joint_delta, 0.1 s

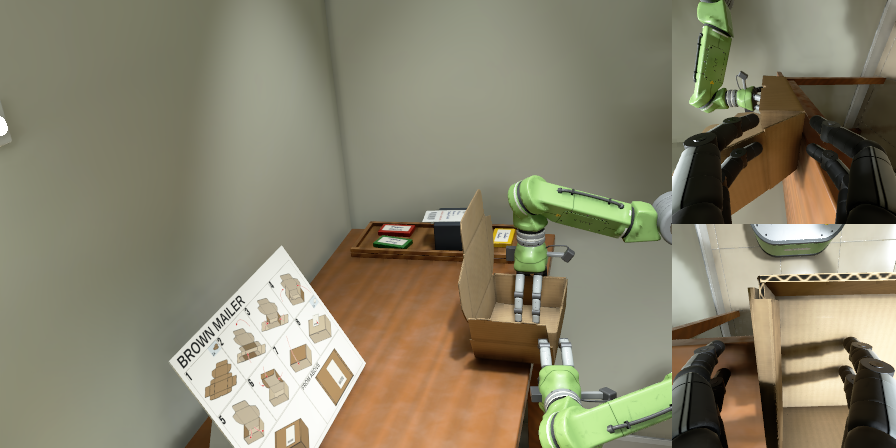R joints -12 1 57 51 55 -140 -23, 537 -99 788, 1 2 -100, 3 100 2, 126, tips 18 -74 146, 18 74 146, -18 74 146, -18 -74 146. L joints 33 -7 46 44 137 -145 -44, 472 182 818, 18 -97 -13, 0 14 -99, 56, tips 18 36 147, 18 -36 146, -18 -33 146, -18 35 146. Torso joints 611. Base. Camera 374 1415 1638, 34 -86 -38, -94 -32 -12

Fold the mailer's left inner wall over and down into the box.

R495503484501481511497491t500503501i500495503m500495502r500501500 L497517534475549428563497t501497499i500505499m500505500r500495500
